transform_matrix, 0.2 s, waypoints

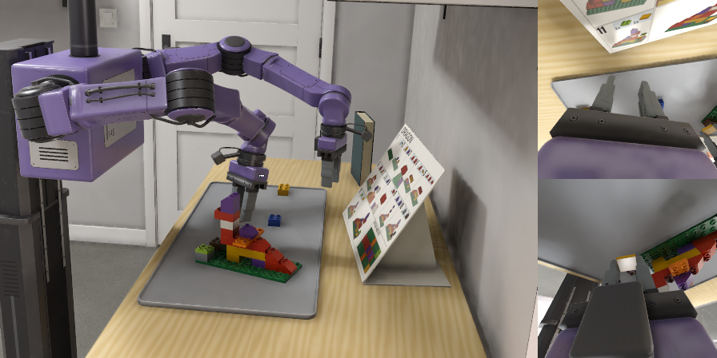R 407 37 83, -13 -16 -98, 76 -65 0, 31. L 605 268 112, 0 0 -100, -28 -96 1, 42. Base. Camera 688 -1427 655, -14 94 -31, 99 15 3
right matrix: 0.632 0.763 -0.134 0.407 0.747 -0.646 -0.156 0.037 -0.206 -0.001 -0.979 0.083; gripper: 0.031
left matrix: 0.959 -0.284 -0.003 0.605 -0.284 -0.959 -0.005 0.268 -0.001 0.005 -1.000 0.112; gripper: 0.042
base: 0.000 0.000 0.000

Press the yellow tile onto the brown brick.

right matrix: 0.513 0.851 -0.113 0.382 0.832 -0.526 -0.176 0.017 -0.209 -0.004 -0.978 0.077; gripper: 0.021
left matrix: 0.959 -0.284 -0.004 0.605 -0.284 -0.959 0.004 0.268 -0.005 -0.002 -1.000 0.112
